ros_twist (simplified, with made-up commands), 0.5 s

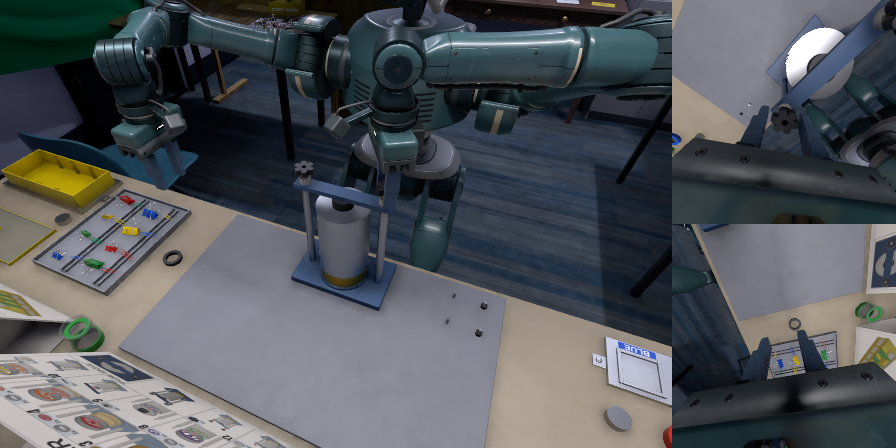R 473 -312 247, 1 1 -100, 100 0 1, 38. L 389 80 277, 0 1 -100, -86 -52 0, 42. Base. Camera 859 208 672, -64 -30 -70, -41 91 -2

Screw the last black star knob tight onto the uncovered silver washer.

right_twist: {linear: {x: 0.000, y: 0.000, z: 0.000}, angular: {x: 0.00, y: 0.00, z: 0.00}}
right_gripper: {position: 0.038}
left_twist: {linear: {x: 0.000, y: 0.000, z: -0.001}, angular: {x: 0.00, y: 0.00, z: 2.08}}
left_gripper: {position: 0.042}
cmd_vel: {linear: {x: 0.000, y: 0.000}, angular: {z: 0.000}}
